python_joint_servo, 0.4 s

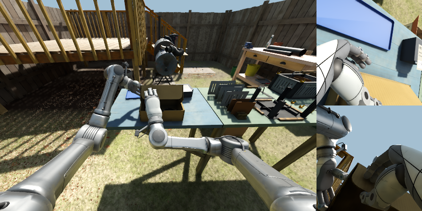R joints 53 25 -71 109 -56 -78 90, 631 52 157, 96 15 -23, 22 4 97, 29, tips 15 28 133, 25 73 135, 7 74 134, -12 72 130. L joints 58 17 -2 80 61 -98 90, 766 69 127, -19 -93 -31, -68 -10 73, 80, tips 11 -3 134, 25 -100 135, 7 -100 135, -12 -100 131. Torso joints 543. Base. Head 0 36. Camera 143 0 458, 81 0 -58, 0 -100 0
right.servo_j([0.923, 0.440, -1.238, 1.903, -0.979, -1.368, 1.571])
right.gripper.move(0.029)
right.move_thumb(0.015, 0.028, 0.133)
right.move_index(0.025, 0.073, 0.135)
right.move_middle(0.007, 0.074, 0.134)
right.move_ring(-0.012, 0.072, 0.130)
left.servo_j([1.016, 0.305, -0.034, 1.403, 1.062, -1.710, 1.579])
left.gripper.move(0.080)
left.move_thumb(0.011, -0.003, 0.134)
left.move_index(0.025, -0.100, 0.135)
left.move_middle(0.007, -0.100, 0.135)
left.move_ring(-0.012, -0.100, 0.131)
torso.move(0.543)
base.move(0.000, 0.000, 0.000)
head.move(-0.001, 0.620)

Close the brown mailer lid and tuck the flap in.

right.servo_j([0.927, 0.406, -1.178, 2.069, -0.618, -1.500, 1.347])
right.gripper.move(0.030)
right.move_thumb(0.015, 0.028, 0.134)
right.move_middle(0.005, 0.076, 0.135)
right.move_ring(-0.012, 0.074, 0.132)
left.servo_j([0.952, 0.306, -0.054, 1.516, 1.016, -1.650, 1.502])
left.gripper.move(0.082)
left.move_thumb(0.011, -0.001, 0.133)
left.move_ring(-0.012, -0.097, 0.132)
head.move(-0.002, 0.621)
